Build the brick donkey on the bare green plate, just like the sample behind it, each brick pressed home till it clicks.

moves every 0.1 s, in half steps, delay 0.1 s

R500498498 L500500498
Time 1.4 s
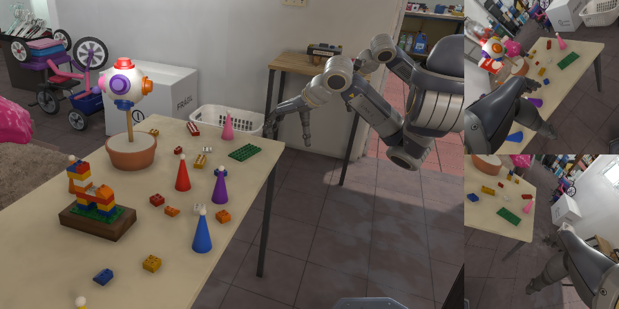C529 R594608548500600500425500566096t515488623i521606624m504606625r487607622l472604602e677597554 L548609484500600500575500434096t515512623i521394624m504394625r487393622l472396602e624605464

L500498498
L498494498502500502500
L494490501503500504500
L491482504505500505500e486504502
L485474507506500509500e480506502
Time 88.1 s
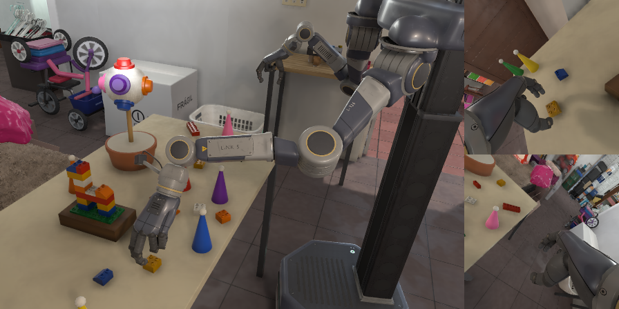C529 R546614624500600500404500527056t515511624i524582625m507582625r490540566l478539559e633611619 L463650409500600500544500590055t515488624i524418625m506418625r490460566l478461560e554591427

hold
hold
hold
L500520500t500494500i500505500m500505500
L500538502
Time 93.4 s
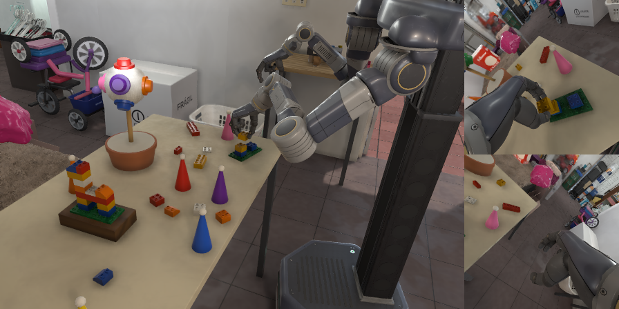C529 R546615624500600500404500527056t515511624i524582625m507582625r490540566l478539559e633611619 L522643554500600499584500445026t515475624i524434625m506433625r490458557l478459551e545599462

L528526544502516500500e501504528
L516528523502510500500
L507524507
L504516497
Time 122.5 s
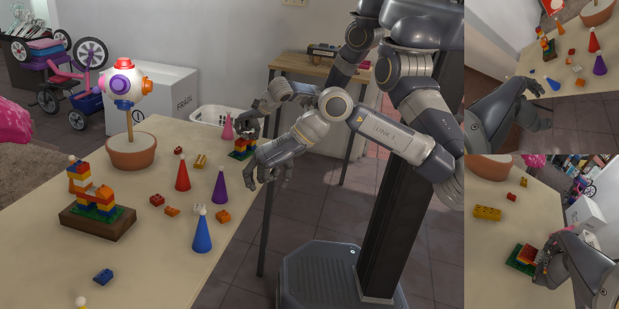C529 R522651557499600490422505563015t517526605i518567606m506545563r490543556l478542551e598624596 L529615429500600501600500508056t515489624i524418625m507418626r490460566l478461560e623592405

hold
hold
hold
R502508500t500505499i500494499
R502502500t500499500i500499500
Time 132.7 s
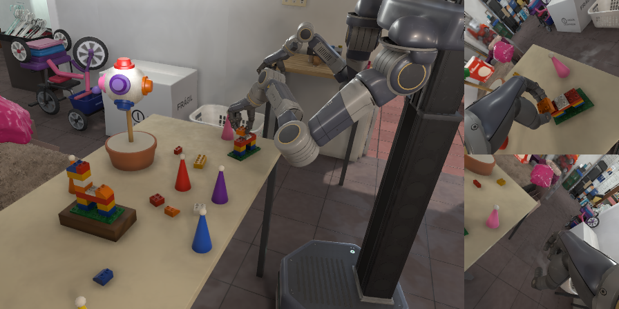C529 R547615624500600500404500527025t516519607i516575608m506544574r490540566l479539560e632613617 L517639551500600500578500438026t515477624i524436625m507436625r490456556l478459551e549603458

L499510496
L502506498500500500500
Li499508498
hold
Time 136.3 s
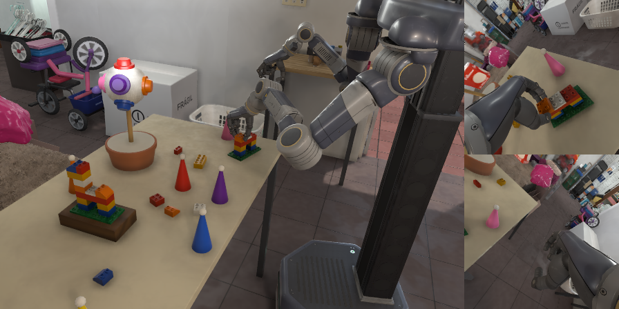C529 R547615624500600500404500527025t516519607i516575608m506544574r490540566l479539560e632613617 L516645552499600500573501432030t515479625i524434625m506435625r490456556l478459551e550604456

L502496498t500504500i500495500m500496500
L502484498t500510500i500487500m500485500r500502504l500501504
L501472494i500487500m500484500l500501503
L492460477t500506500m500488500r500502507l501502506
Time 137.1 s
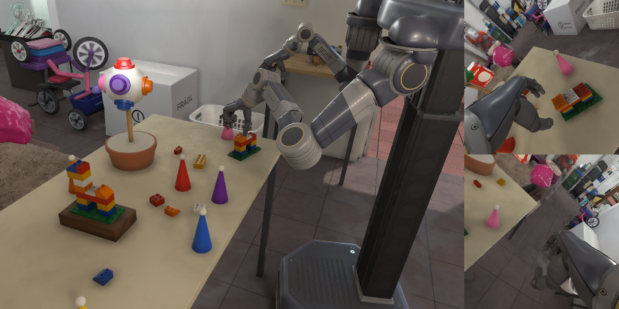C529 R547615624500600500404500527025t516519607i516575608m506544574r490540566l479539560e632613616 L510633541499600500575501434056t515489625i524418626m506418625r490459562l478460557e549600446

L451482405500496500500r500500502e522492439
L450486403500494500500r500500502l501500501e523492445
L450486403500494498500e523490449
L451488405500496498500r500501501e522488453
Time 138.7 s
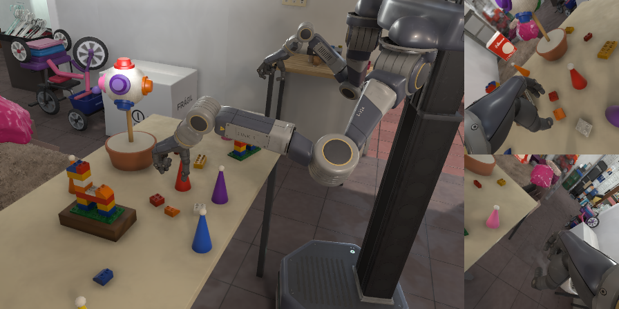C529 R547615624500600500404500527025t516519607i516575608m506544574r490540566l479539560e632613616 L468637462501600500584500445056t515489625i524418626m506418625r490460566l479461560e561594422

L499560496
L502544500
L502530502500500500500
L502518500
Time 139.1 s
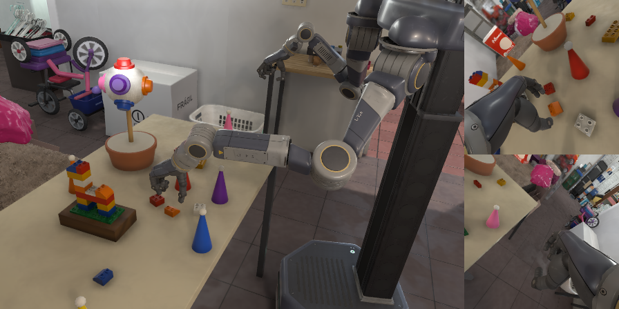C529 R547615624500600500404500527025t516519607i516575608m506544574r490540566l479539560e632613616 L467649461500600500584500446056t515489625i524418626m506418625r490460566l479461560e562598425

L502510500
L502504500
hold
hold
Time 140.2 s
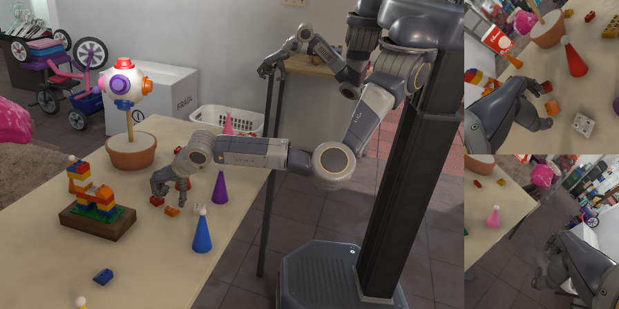C529 R547615624500600500404500527025t516519607i516575608m506544574r490540566l479539560e632613616 L467652461500600500584500446056t515489625i524418626m506418625r490460566l479461560e562599425

hold
L502520500t500496500i500505500m500505500
L502538500
L500540500t500495500i500505500m500505500
L502532500t500496500i500505500m500505500
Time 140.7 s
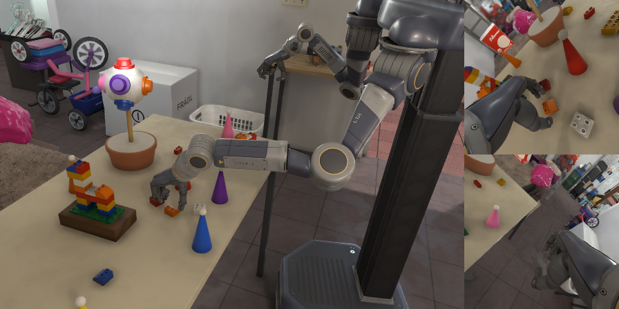C529 R547615624500600500404500527025t516519607i516575608m506544574r490540566l479539560e632613616 L467657461500600500584500446049t515486625i524422626m506422625r490460566l479461560e562601427

L502520500t500496500i500505500m500505500
L502508500t500496500i500506500m500505500
L502502500t500496500i500506500m500505500
Lt500495500i500506500m500505500
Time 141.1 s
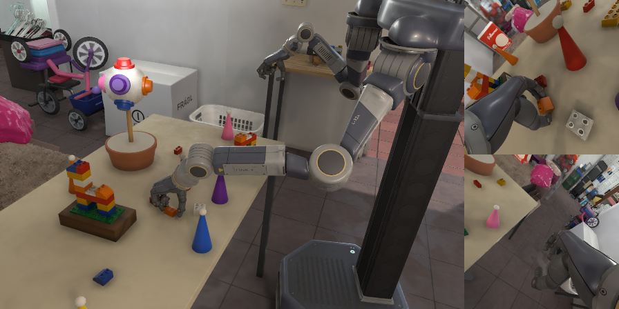C529 R547615624500600500404500527025t516519607i516575608m506544574r490540566l479539560e632613616 L467661461500600500584500446038t515481625i524428626m506428625r490460566l479461560e563602428

Lt500495500i500506500m500505500
Lt500495500i500506500m500505500
Lt500498500i500506500m500505500
Lt500495499i500503499m500502499
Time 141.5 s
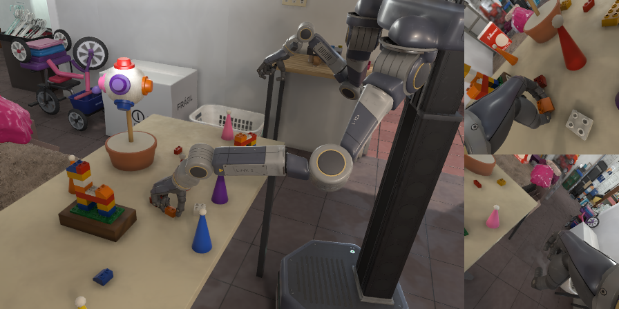C529 R547615624500600500404500527025t516519607i516575608m506544574r490540566l479539560e632613616 L467661461500600500584500446029t515478625i524434626m506433626r490460566l479461560e563602428

Lt501486497i499505498m500504498r500499498l500499498
Lt502477494i498508497m500507497r500500497l501500497
Lt502476493i498510497m500509496
Li498512496m500511496r500500497l501499497
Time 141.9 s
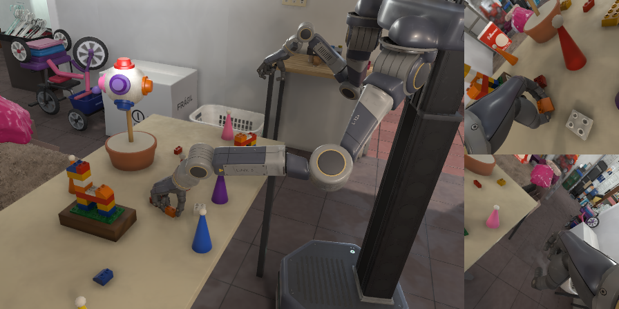C529 R547615624500600500404500527025t516519607i516575608m506544574r490540566l479539560e632613616 L467661461500600500584500446027t515476624i524434625m506434625r491460564l479461558e563602428

L502496500r500500497l501500497
L502486500m499511496
L502470502r499500497l500500498
L503450504e497482482
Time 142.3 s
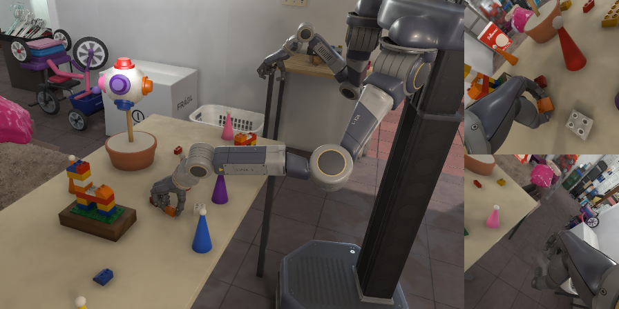C529 R547615624500600500404500527025t516519607i516575608m506544574r490540566l479539560e632613616 L467659461500600500584500446026t515475624i523435625m506434625r491460560l480461555e563601427

L505432507i499512497r500499497l500500498e496476478
L516420522500502500500e498478480
L528416542r500499498l500499498e501484484
L537430560e500490490
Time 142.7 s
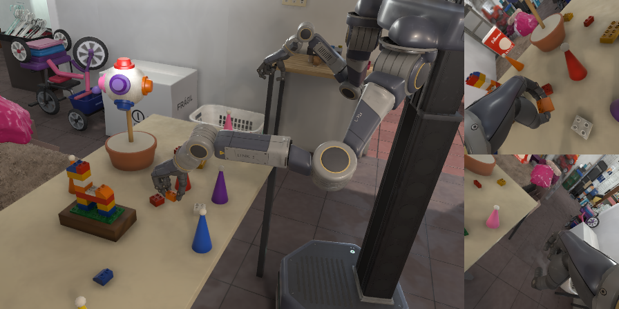C529 R547615624500600500404500527025t516519607i516575608m506544574r490540566l479539560e632613616 L469644465500600500584500445026t515475624i524435626m506434625r491459557l479461553e563597423

L544446573500502500500e497494496
L549462583r499498499l500499499
L552474588502504498500
L553482590
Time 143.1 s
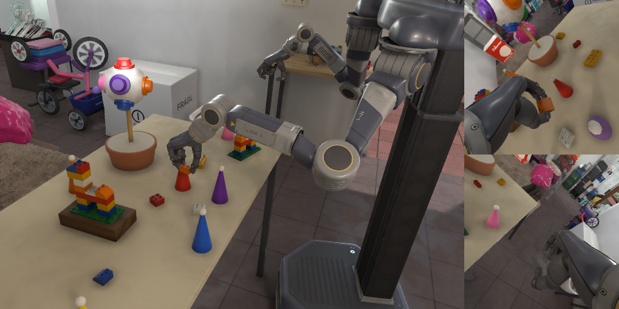C529 R547615624500600500404500527025t516519607i516575608m506544574r490540566l479539560e632613616 L480633484500600500583500444026t515475624i524435626m506434625r490458556l478459551e563597423

L553486590500502500500e485506521
L553488590500502500500e482504524
L553488590e479504528
L553488590500502500500e474504535
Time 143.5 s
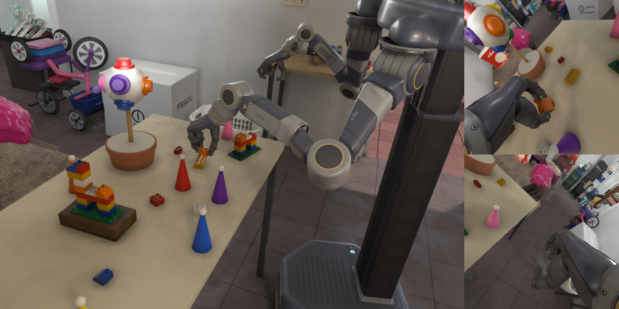C529 R547615624500600500404500527025t516519607i516575608m506544574r490540566l479539560e632613616 L490630502500600500582500443026t515475624i524435626m506434625r490457556l478459551e559598429

L552486588500504500500e471502540
L554488588e469500544
L554488588e468498550
L553486590502502500500e465496557
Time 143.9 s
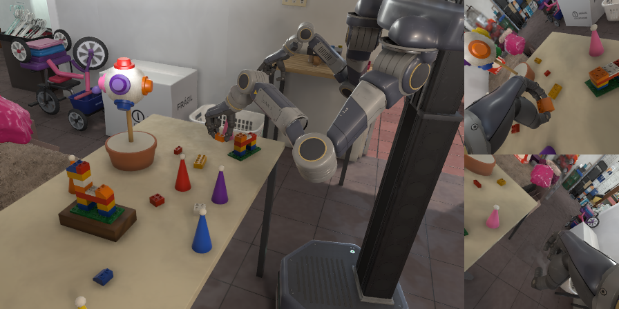C529 R547615624500600500404500527025t516519607i516575608m506544574r490540566l479539560e632613616 L502628522500600500581500441026t515475624i524435626m506434625r490457556l478459551e552599438

L553486590502504500500
L552488588
L552490588500502500500
L552498588500502500500e475488576
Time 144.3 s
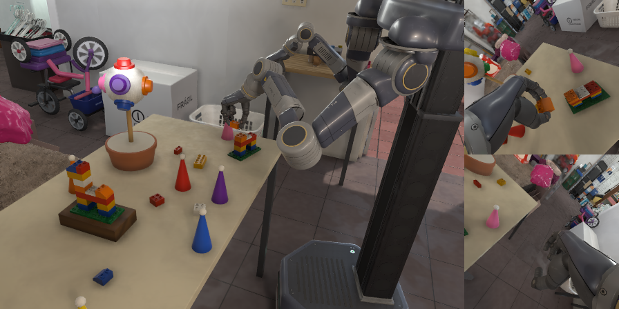C529 R547615624500600500404500527025t516519607i516575608m506544574r490540566l479539560e632613617 L513625542500600500580500440026t515475624i524435626m506434625r490457556l478459551e546598454

L552508586500502500500e481490575
L546526575e495502564
L537542560502502502500e505512550
L525552536
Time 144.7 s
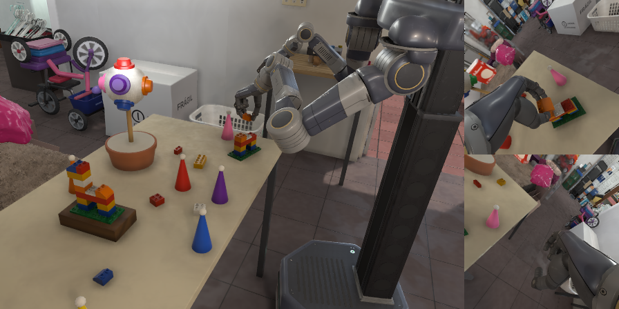C529 R547615624500600500404500527025t516519607i516575608m506544574r490540566l479539560e632613616 L524629560500600500579500439026t515475624i524435626m506434625r490457556l478459551e544597468

L513554514500502500500
L505542503
L502530498
L502518498
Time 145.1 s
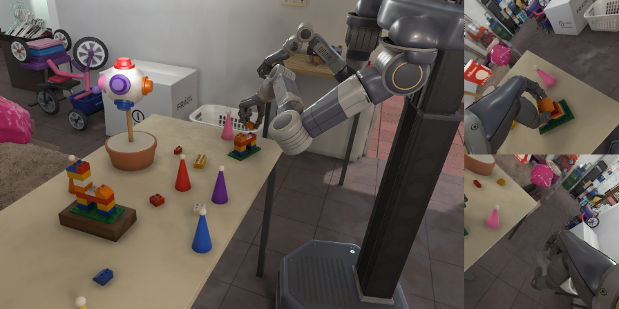C529 R547615624500600500404500527025t516519607i516575608m506544574r490540566l479539560e632613617 L526640564500600500578500438026t515475624i524435626m506434625r490457556l478459551e547601469

L502510498
L500504498
hold
hold
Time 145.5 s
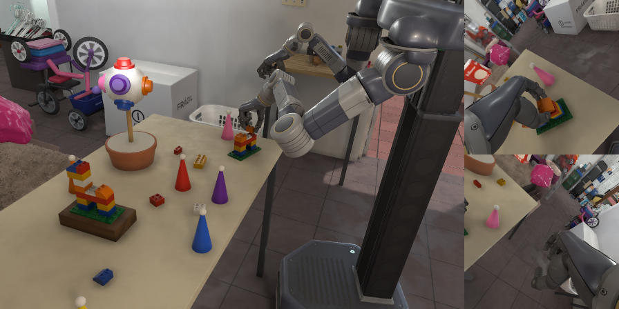C529 R547615624500600500404500527025t516519607i516575608m506544574r490540566l479539560e632613617 L526642564500600500578500438026t515475624i524435626m506434625r490457556l478459551e547602469

Lt503478493
hold
hold
hold
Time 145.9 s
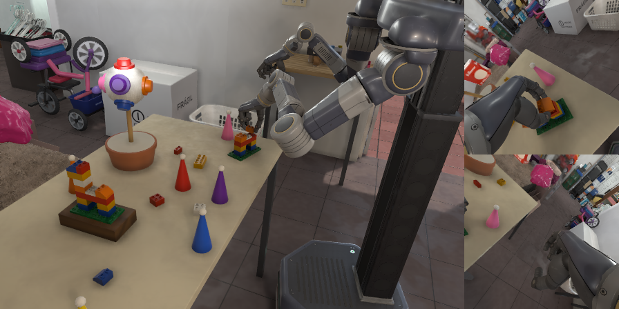C529 R547615624500600500404500527025t516519607i516575608m506544574r490540566l479539560e632613617 L526642564500600500578500438026t515475624i524435626m506434625r490457556l478459551e547602469

hold
L501500496
hold
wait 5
L504506497502500502500
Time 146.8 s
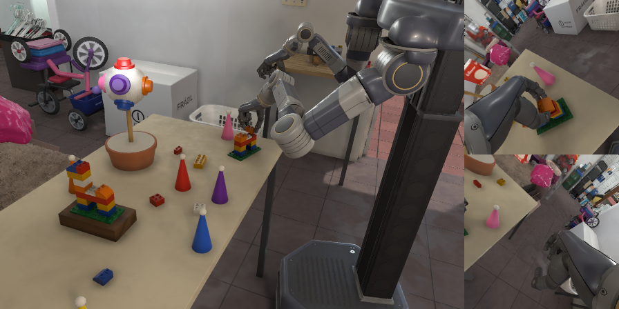C529 R547615624500600500404500527025t516519607i516575608m506544574r490540566l479539560e632613617 L526642564500600500578500438026t515475624i524435626m506434625r490457556l478459551e547602468

L503512495504500501500
L503510493
L499504494
hold
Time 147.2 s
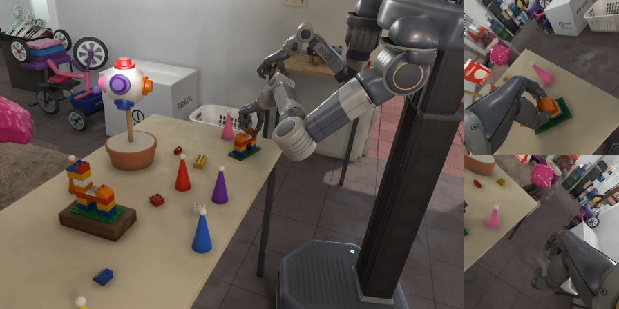C529 R547615624500600500404500527025t516519607i516575608m506544574r490540566l479539560e632613617 L526644563499600502578502438026t515475624i524435626m506434625r490457556l478459551e549604467

L500502498
L504502497
hold
L504504497
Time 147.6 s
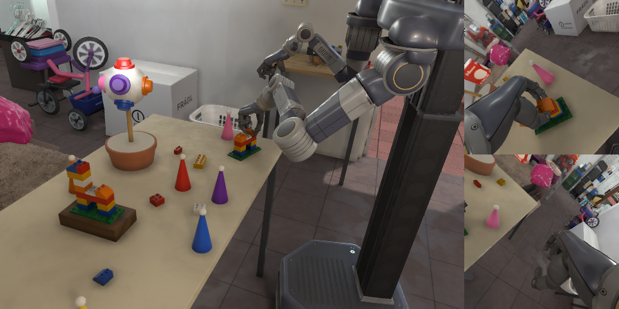C529 R547615624500600500404500527025t516519607i516575608m506544574r490540566l479539560e632613617 L526645563499600502578502438026t515475624i524435626m506434625r490457556l478459551e549604467

L502510500
L502514500
L502516500
L502514498
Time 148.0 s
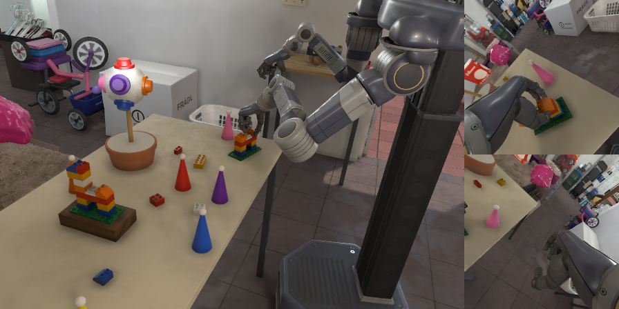C529 R547615624500600500404500527025t516519607i516575608m506544574r490540566l479539560e632613617 L526646563499600502578502438026t515476624i524435626m506434625r490457556l478459551e549605467

L502512498
hold
hold
L502506498t501488498i499506499m500505499e498496500
L502500498t500499500i500500501m500500501e496494501
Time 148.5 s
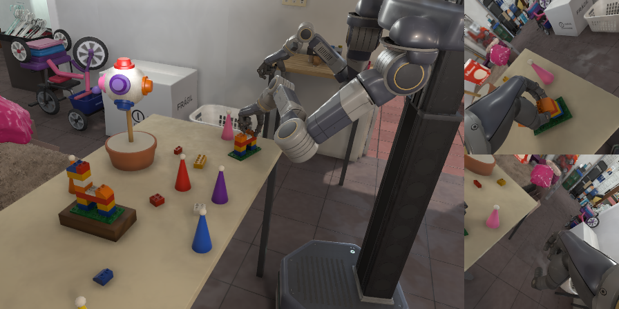C529 R547615624500600500404500527025t516519607i516575608m506544574r490540566l479539560e632613617 L526646563499600502578502438026t515476624i524435626m506435625r490457556l478459551e549604467

L502500498t500502500i500499500m500499500e498498500
L504498497t500502500i500497500m500497500
Lt500503499i500496499m500496499
L502496498t500507500i500489500m500491500r500501502l500501501
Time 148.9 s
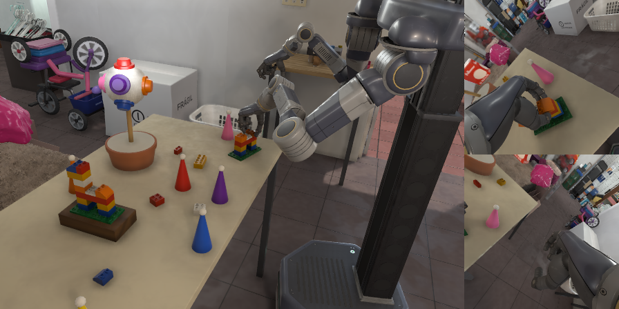C529 R547615624500600500404500527025t516519607i516575608m506544574r490540566l479539560e632613617 L526645563499600502578501438032t515479624i524432626m506432625r490457556l478459551e549604467

L502486498t500511500i500485499m500486500r501503503l501503503
L499472494t500508501r500502506l501502505
L488462480500504500500r500501504
L475458462500510500500t500501500i500498500r500500503
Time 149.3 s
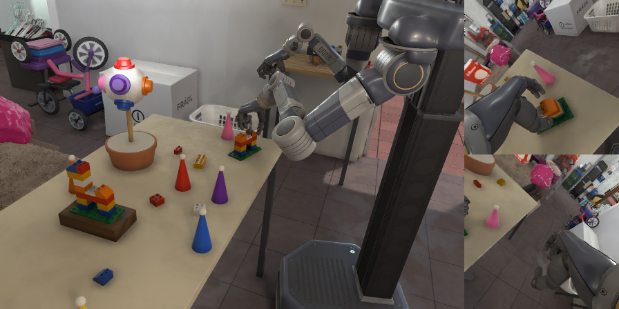C529 R547615624500600500404500527025t516519607i516575608m506544574r490540566l479539560e632613617 L525640561499600502578502437056t515489625i524418625m506418625r490460561l479461555e548602465

L460464438500516500500r500500502l500499503e493482438
L449476422500522500500r500500502e500480421
L444488415500524500500r500500502l500500503e508482417
L444494413500524500500r500500502e513484423
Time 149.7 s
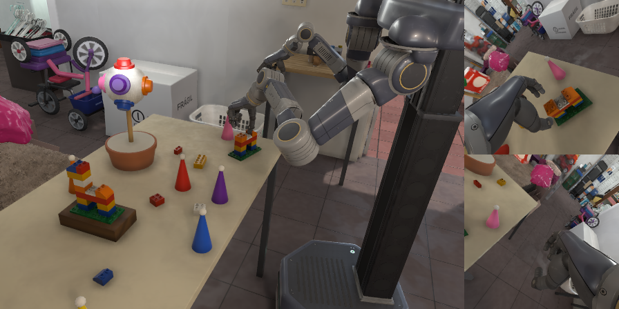C529 R547615624500600500404500527025t516519607i516575608m506544574r490540566l479539560e632613616 L514635546500600502567502426056t515488624i524417625m506418625r490460563l478460558e548598449

L446498412500524500500r500500502e516484430
L448498412500524502500r500500502e517482438
L453500409498524500500
L457502406498524500500
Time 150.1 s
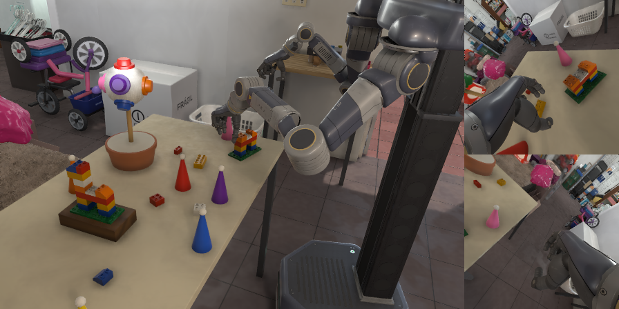C529 R547615624500600500404500527025t516519607i516575608m506544574r490540566l479539560e632613616 L501635524500600501551501414056t515488624i524417625m506418625r490460566l478461559e552595435

L460502403500524500500
L466500402500526500500
L472500401498526500500
L476500401498524500500e513486471
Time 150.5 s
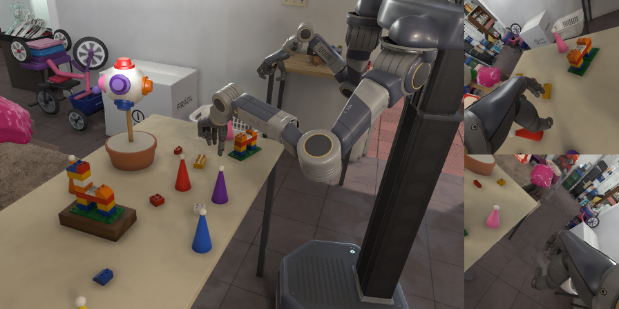C529 R547615624500600500404500527025t516519607i516575608m506544574r490540566l479539560e632613616 L493635502500600501534501406056t515488624i524417625m506418625r490460566l478461559e557593426

L480500398498524500500e512484474
L484502397500524500500e510488478
L486506399500524500500e505488483
L486512401498526500500e500486490
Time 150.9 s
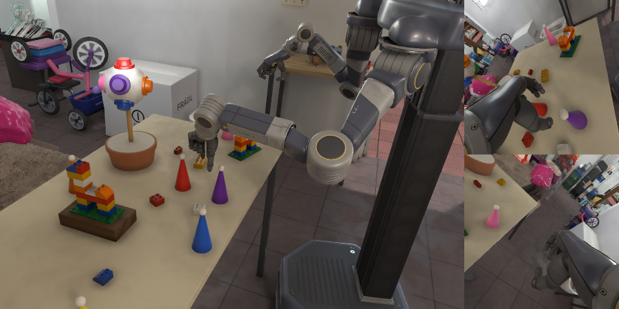C529 R547615624500600500404500527025t516519607i516575608m506544574r490540566l479539560e632613617 L490636482500600501518501402056t515488624i524417625m506418625r490460566l478461559e559591421

L488522409498524500500e495488497
L490532421498520500500e492492503
L494542444498516500500e490498510
L499546470498512500500e490504512
